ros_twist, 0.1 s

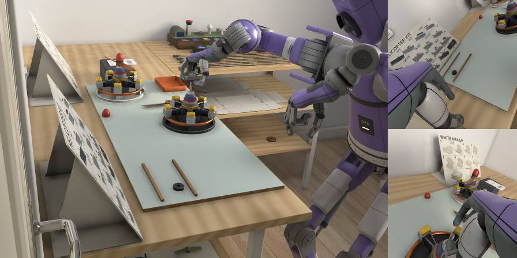R 387 -458 155, 36 2 -93, 24 -97 7, 17, tips 18 24 107, 17 67 108, 6 45 63, -10 43 56. L 462 70 214, 0 0 -100, -65 76 0, 18, tips 15 -25 125, 15 -70 126, 6 -44 74, -10 -40 66. Base. Camera 1300 679 675, -58 -70 -43, -79 62 6

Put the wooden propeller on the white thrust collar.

right_twist: {linear: {x: -0.035, y: -0.135, z: 0.102}, angular: {x: 0.01, y: 0.09, z: -0.28}}
right_gripper: {position: 0.023}
right_thumb: {thumb_x: 0.000, thumb_y: 0.000, thumb_z: 0.000}
right_index: {index_x: 0.000, index_y: 0.000, index_z: 0.000}
right_middle: {middle_x: 0.000, middle_y: 0.000, middle_z: 0.000}
right_ring: {ring_x: 0.000, ring_y: 0.000, ring_z: 0.000}
left_twist: {linear: {x: 0.000, y: 0.000, z: 0.000}, angular: {x: 0.00, y: 0.00, z: 0.00}}
left_gripper: {position: 0.017}
left_thumb: {thumb_x: 0.000, thumb_y: 0.000, thumb_z: 0.000}
left_index: {index_x: 0.000, index_y: 0.000, index_z: 0.000}
left_middle: {middle_x: 0.000, middle_y: 0.000, middle_z: 0.000}
left_ring: {ring_x: 0.000, ring_y: 0.000, ring_z: 0.000}
cmd_vel: {linear: {x: 0.000, y: 0.000}, angular: {z: 0.00}}
